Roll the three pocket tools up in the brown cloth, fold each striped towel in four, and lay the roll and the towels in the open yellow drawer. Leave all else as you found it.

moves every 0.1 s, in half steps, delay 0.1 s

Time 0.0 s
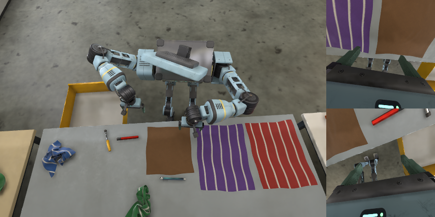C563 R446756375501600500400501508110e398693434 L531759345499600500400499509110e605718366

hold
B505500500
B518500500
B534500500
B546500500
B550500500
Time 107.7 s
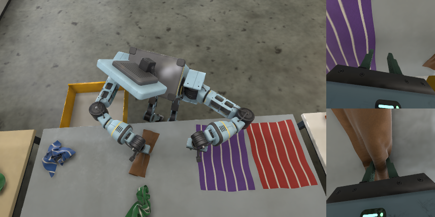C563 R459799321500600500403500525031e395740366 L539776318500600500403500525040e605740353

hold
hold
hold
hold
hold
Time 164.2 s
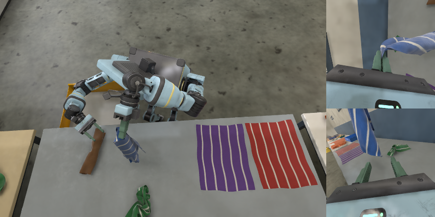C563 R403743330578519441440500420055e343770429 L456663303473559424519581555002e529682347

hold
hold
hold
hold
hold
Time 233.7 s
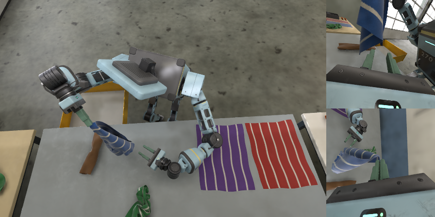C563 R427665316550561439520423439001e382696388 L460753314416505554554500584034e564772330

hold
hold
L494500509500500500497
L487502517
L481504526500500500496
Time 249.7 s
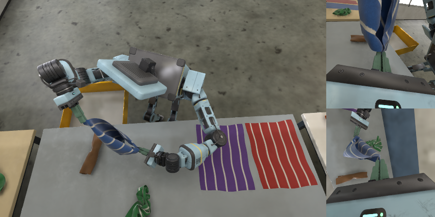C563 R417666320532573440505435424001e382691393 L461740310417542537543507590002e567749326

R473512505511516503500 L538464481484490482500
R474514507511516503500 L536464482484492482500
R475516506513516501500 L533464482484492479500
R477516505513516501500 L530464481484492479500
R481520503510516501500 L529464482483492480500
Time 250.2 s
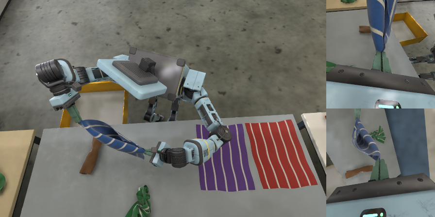C563 R410670322522580443494443418001e381690394 L470730305424561522538513592002e569736327

R482524504510516501500 L529466482484490482500
R482530504511516503500 L527466483486490481500
R483534503511516503500 L527464483486492481500
R485540502511516503500 L525466484483492480500
R485542502513516501500 L524468485483490480500e494452509
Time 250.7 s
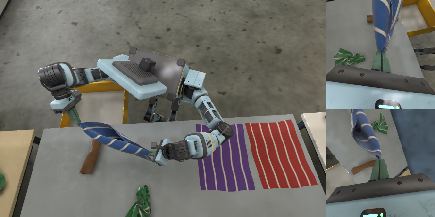C563 R405678323512585448482450415001e377693393 L478721300435576506533520592002e567725328

R486542504513516501500 L520468487484490479500
R488544503510516501500 L516468488486492481500
R490544504508512502500 L511472488484492482500
R492546503507510500500 L506474491483492480500
R494548501506508501500 L507474493483490480500
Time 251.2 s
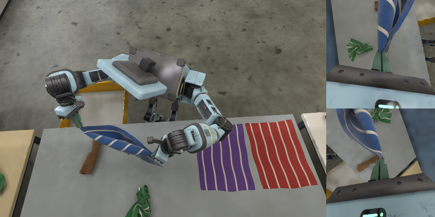C563 R402690323505589454472457414001e372699392 L482713297450586489530528591002e563714330

R494552501506506501500e474524507 L506474494484490482500
R495552503504504500500e471520514 L506474494486492481500
R497548502504504500500e475516513 L506478494484492479500
R497544502504506500500e481516507 L506480494483490480500
R497536502504506500500e484516505 L506484494484492482500
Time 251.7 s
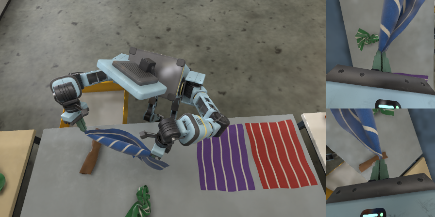C563 R401703324502591458468460414001e366705395 L483707295468591473528536589002e557705332

R498522501 L505490497491496489500
hold
hold
L500500500
hold
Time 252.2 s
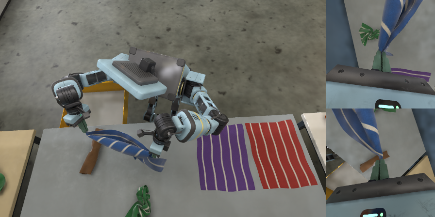C563 R401706324501591459466462414001e365706395 L484706295473591468528539588002e556703333

hold
hold
hold
hold
hold
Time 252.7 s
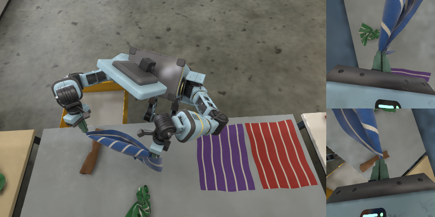C563 R401706324501591459466462414001e365706395 L484706295473591469528539588002e556703333

hold
hold
hold
hold
hold
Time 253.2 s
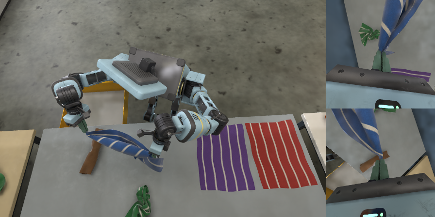C563 R401706324501591459466461414001e365706395 L484706295473591469528539588002e556703333

hold
hold
hold
hold
hold
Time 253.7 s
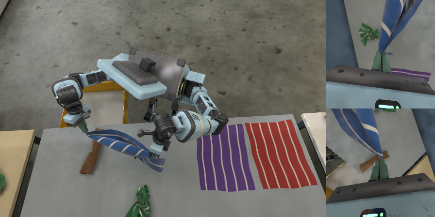C563 R401706324501591459467461414001e365706395 L484706295473591469528539588002e556703333

hold
hold
hold
hold
hold
hold
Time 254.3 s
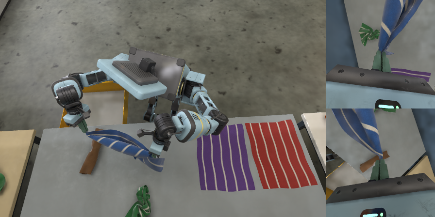C563 R401706324501591459466461414001e365706395 L484706295473591469528539588002e556703333

hold
R511516491 L511516491
R522532482499502503500 L522532482501500497500
R532546473 L531546474502498496500
R535550469502500503500 L536550470
R538556467 L541556467501500497500e536530497
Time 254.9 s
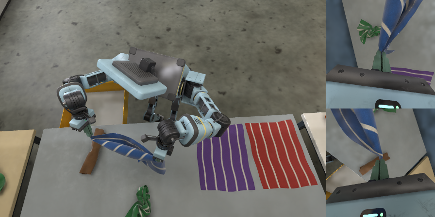C563 R407715319500591459467461414001e366710391 L489715290475592469528537588002e561709331

R540560466501500502500 L543560466502500496500e538530500
R540562466501502502500 L541562467502500496500
R536564468501502502500 L537564469
R532566473499500503500e512526478 L532566473501500497500
R526566477499500503500e508524483 L527566479501500497500
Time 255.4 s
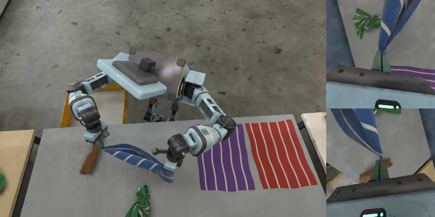C563 R417732310498591459467461414001e371717384 L500732281478593471529535589002e570718331

R516564488500500504500e501524490 L518564487501500494500
R506562494500502504500 L508562495501500494500
R496562505500502504500 L496564505503498493500
R487562513500502507500 L490564514504498491500e500516496
R482564521501502509500 L484566520505500490500e494512494
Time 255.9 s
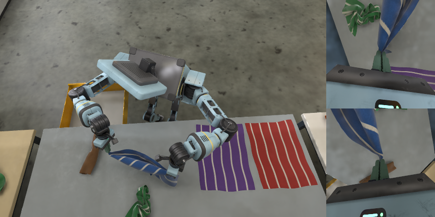C563 R418749309493591459468459415001e368724383 L501749281483595473530531590002e573725330

R480564524501502509500 L480564524505500490500
R479562527501502509500 L477564527505498490500
R478558528500502507500 L475562528505498490500
R475554532500502507500 L476560529504500491500
R475550532500502507500 L477556531505500492500
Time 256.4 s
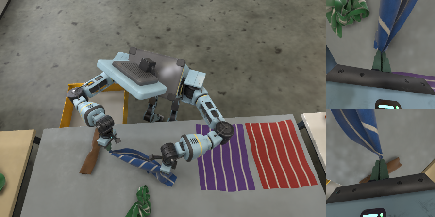C563 R412765317485590459470456415001e361732388 L495766287493597477532524591002e569730327

R475548535501502509500e472514527 L475554535505500492500
R474548538501502509500 L474552538504498491500
R473546540498502508500 L473552540505498490500e472510489
R473544543500502507500 L472550541506500491500e470506490
R474540545501502509500 L473548543505500490500
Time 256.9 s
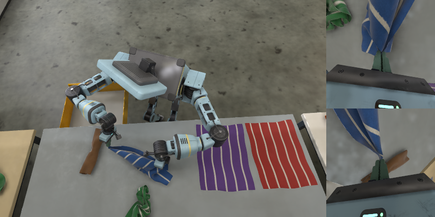C563 R405777327478588458472453416001e354737395 L488781298501598481533517593002e562733325

R477538545501502509500 L475546546504500491500
R478540552504502510500 L478548552503498489500
R480534555504502510500 L477544554503498489500
R484530553505502511500 L478540552503500486500
R485524545505504511500 L483534544501500487500
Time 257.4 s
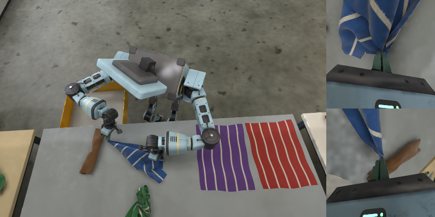C563 R399787340469586460475452416001e349740402 L482793311512598484534511593002e552738322

R490514525 L491520527500498493500
hold
L500500500502500499500
R502500499
L500500500
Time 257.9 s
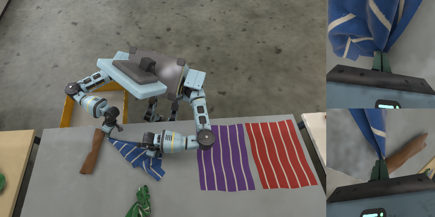C563 R398789343466586462475452416001e348741403 L480795315516598484534510594002e549739322

hold
hold
hold
L500500500500500500510
L500500500500500500507
hold
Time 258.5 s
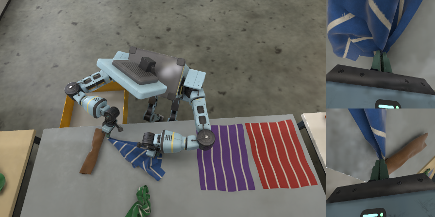C563 R398789343466586462475452416001e348741403 L480795315515598484534510594008e549739322

hold
L500500500500500500509
hold
hold
hold
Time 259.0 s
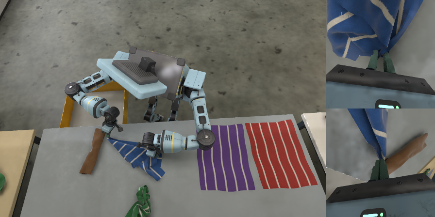C563 R398789343466586462475452416001e348741403 L480795315516598484534510594017e549739322

L500500500500500500509
hold
L500498500500500500509
hold
L500496500500500500503
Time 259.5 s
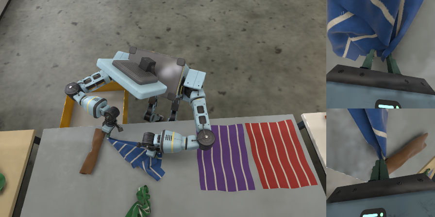C563 R398789343466586462475452416001e348741403 L480795315515598484534510594035e549739322

L503490498502500503500
L507478496506500506500
L515458490510500508500
L521442484511500510500
L526440477509500511500e541476509
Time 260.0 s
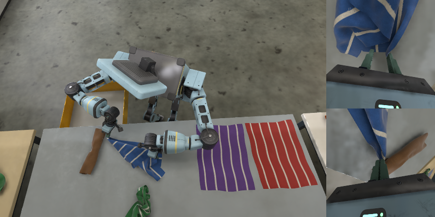C563 R398789343466586462475452416001e348741403 L483787313510599490534506594038e555736323

L524448471509500511500e534480509
L524454459510500508500e526486507
Re500492500 L522456453509500506500e519486504
L521466454509500506500e512492504
L515470460507500507500
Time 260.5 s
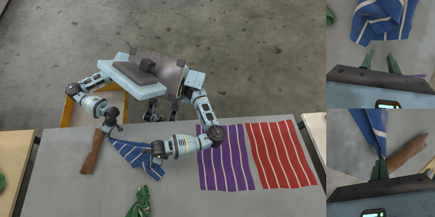C563 R398789343466586461475452416001e348741403 L489774302502600498534501594038e562732325

L510486478
L505496492
hold
L500500500
L498502501500498500500
L495512515500492500500
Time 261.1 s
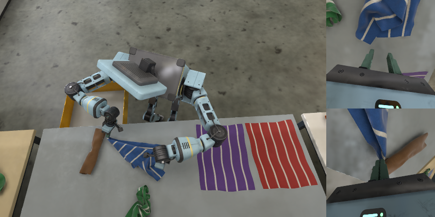C563 R398789343466586462475452416001e348741403 L491772299500600500533500594038e562732325

L488526534500488500500
L481542557500484500500
L477556573500484500500
L474566580500484500500
L475566577500484500500e488520496
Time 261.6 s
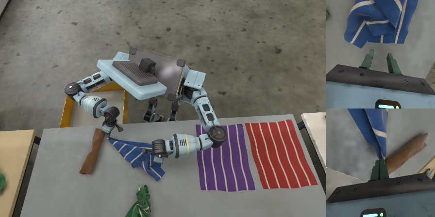C563 R398789343466586462475452416001e348741403 L487783312500600500521500598038e562737324

L480558562500484500500
L486546542500486500500
L492536521501492502500
L499528506
L500522500
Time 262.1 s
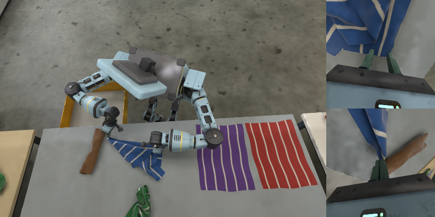C563 R398789343466586462475453416001e348740403 L483796324500600500510500599038e560742324

L500518500
L500512500
L502508499
hold
L500504500
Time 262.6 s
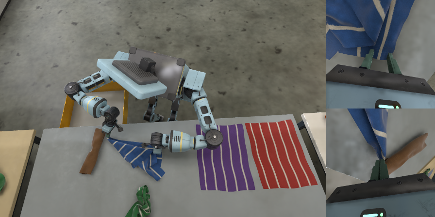C563 R398789344466586462475452416001e348740403 L483799324499600500510500599038e560743324

L500504500500500500492
hold
hold
hold
L502504499502500499496
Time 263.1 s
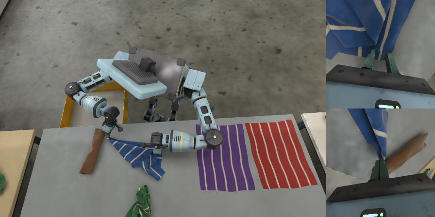C563 R398789343466586462475452416001e348740403 L483799324499600500510500599030e560743324

L501504497
L501504497500500500494
L501504497
L500504496500500500494
hold
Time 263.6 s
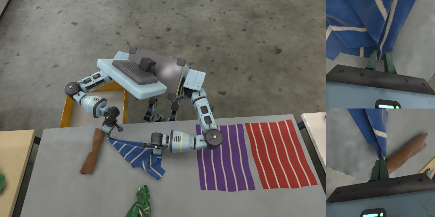C563 R398789344466586462475452416001e348740403 L482799324499600500510500599014e560743324

L500504496502500499496
L501504494
L501504494500500500497
L501504494
hold
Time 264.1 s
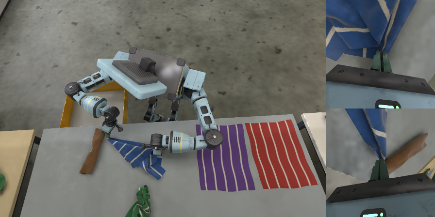C563 R398789344466586462475452416001e348740403 L482799323499600500510500599005e560743324

L501504497
L501504497499500498495
hold
hold
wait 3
R500500500498508497500 L502502499500512500500
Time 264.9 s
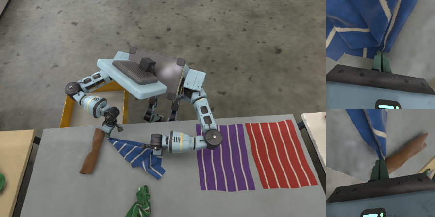C563 R398789344466586462475452416001e348740403 L482799322500600500510500599002e560743323

R500498500493516493500 L502500499500522500500
R500496500492520491500 L502498499500526500500
R500496500494520490500 L500496500500526500500
R501498502494520490500 L500496500500526500500
R501498502494520490500 L499496498499526498500
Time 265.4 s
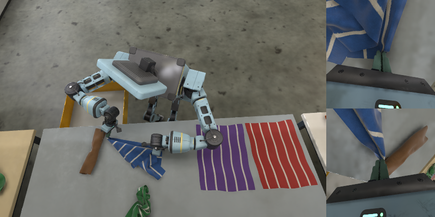C563 R398788344467586462459451423001e348742404 L483799322500600499530501595002e560743323

R500498500494520490500 L499496498499526498500e499490498
R500496500494520490500 L500494500500526500500
R500496500494520490500 L500494500500528500500
R500496500494520490500 L502494499500528500500
R501498502495520492500 L500496500500526500500
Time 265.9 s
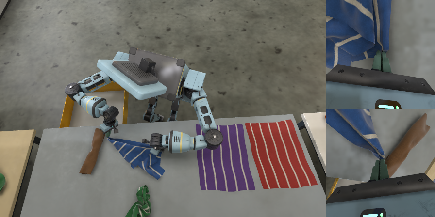C563 R398787344469587463441451435001e348743404 L483797322500600499553501585002e560742323

R501498502493520493500 L500496500500526500500
R500496500492520491500 L500494500499526498500
R500496500494520490500 L499494498499526498500
R500496500494520490500 L499494498500526500500
R501496502494520490500 L502494499500526500500
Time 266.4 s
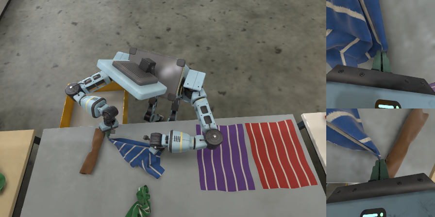C563 R398786344470588463426454451001e348745404 L482796322501600498572501570002e559741323

R501496502494520490500 L502492499500526500500
R500496500494520490500 L500492500500526500500
R500496500495520492500 L500494500500526500500e503490501
R502494499495520492500 L500492500499526498500
R503494501492520491500 L501492497499526498500
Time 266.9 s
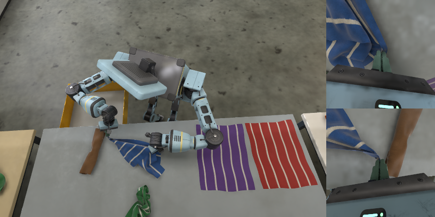C563 R398785344471589464415459468001e348746404 L483794322500600498586501550002e560740323

R501494502492520491500 L499492498500526500500
R500494500494520490500 L500490500500526500500
R500494500494520490500e498496504 L502490499498526501500
R500494500494520490500 L502490499498526501500
R501492502495520492500 L499490498500524500500
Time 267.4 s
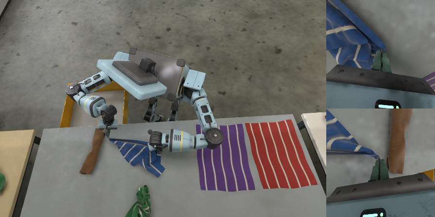C563 R398783344473589463407466487001e347746405 L483791321500600496596501528002e560739324

R500496500497512495500 L499494498500516500500
R500498500 L500498500500506500500
hold
hold
hold
R502496499497510495500 L499494498500512500500
